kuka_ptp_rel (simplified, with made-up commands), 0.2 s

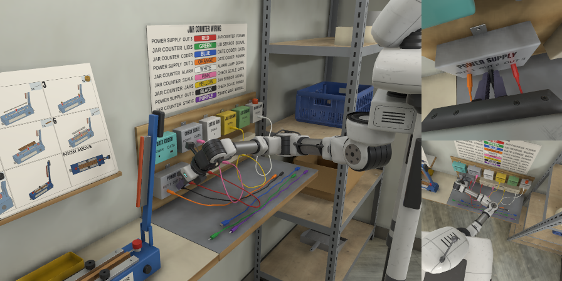R joints 38 76 -84 112 -143 92 76, 828 112 95, 67 -11 -74, -16 -99 0, 11. Torso joints 623. Base. Camera 175 1096 654, 45 -83 -32, -88 -47 -1

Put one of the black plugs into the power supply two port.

PTP_REL {A1 0.19, A2 -0.04, A3 -0.06, A4 0.06, A5 -0.30, A6 -0.35, A7 -0.02}
GRIP(0.0)
